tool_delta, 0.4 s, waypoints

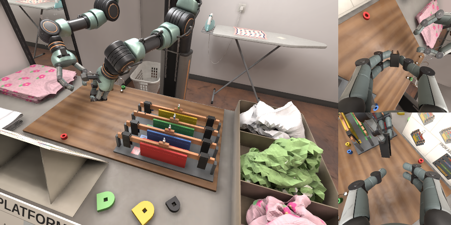R -356 409 637, 49 71 -51, -73 0 -69, 36, tips 0 -27 145, 12 26 147, -12 26 147. L -265 406 578, -56 78 27, -36 -53 77, 13, tips 0 16 145, 12 -14 146, -12 -14 146. Base. Camera 1397, 4 64 76, 100 -6 0

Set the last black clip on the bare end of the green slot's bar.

R523499502500500500501t500499500i500500500m500500500 L441457419523482561487t500477489i500519492m500519492 B500500500
